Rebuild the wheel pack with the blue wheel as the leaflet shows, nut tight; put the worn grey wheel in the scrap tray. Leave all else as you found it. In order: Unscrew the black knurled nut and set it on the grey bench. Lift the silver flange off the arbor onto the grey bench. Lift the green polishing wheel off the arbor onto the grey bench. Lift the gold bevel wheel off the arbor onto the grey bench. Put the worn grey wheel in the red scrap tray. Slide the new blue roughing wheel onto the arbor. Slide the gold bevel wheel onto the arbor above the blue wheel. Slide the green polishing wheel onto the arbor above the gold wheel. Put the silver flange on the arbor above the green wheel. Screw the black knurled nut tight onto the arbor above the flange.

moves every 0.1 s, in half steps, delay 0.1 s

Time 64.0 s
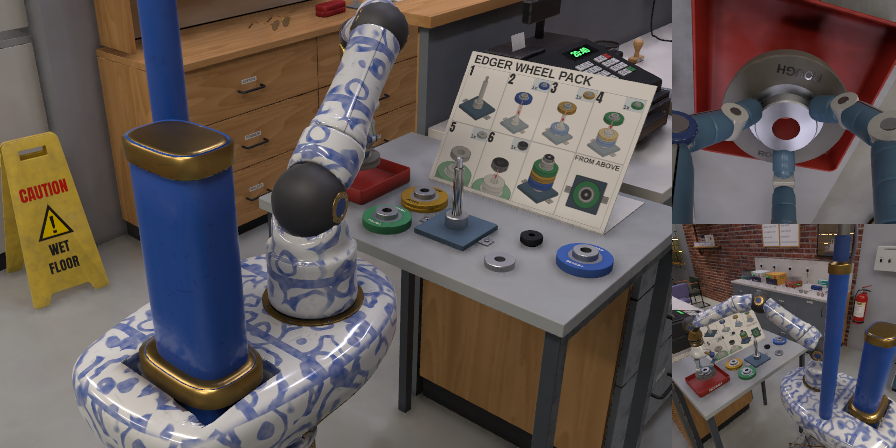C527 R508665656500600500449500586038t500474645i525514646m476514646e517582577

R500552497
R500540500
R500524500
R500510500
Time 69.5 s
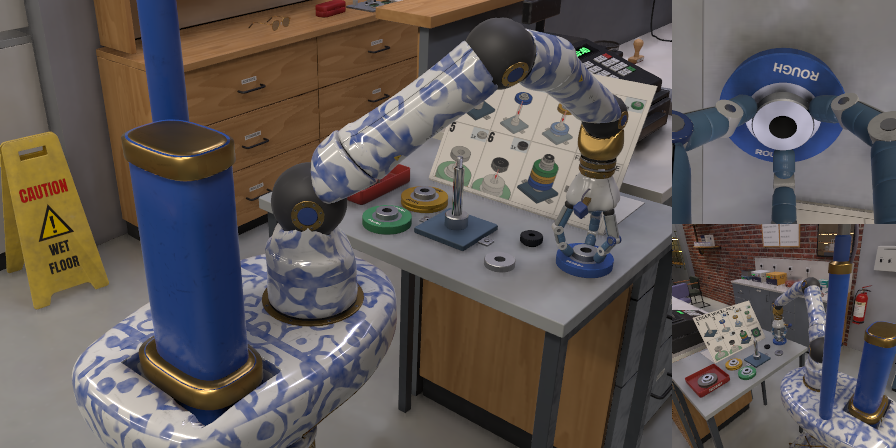C527 R610678563500600500449500586042t500471647i525515647m475514646e555576517

Rt500513495i482489492m517490492
Rt500521491i473484485m526485486
Rt500518492i476486487m523487488
Rt500516493i478487489m521488489
Rt500515494i480488490m520489491
Rm519489491
Ri481489490
R500496500t500514494
R500488500
R499472501
R494444503
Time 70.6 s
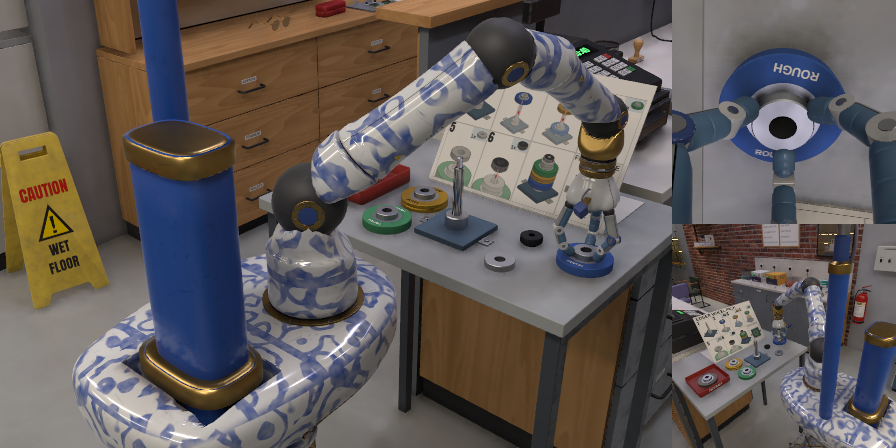C527 R610678564500600500449500586038t500472646i523514646m477513646e555575517

R485416508t500516494i480488490m520489490
R468396521
R449390533
R430396545
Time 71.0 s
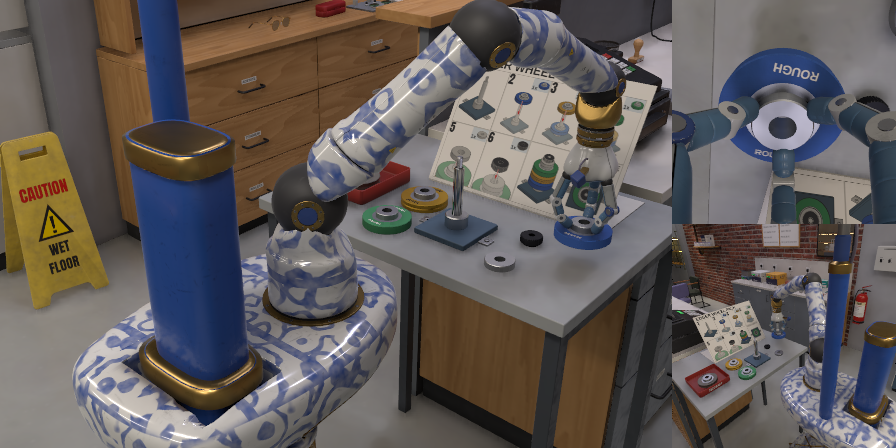C527 R608664565501600500449500586038t500471646i523513646m477513646e548568517

R416408554
R405422562
R399432564
R395444568
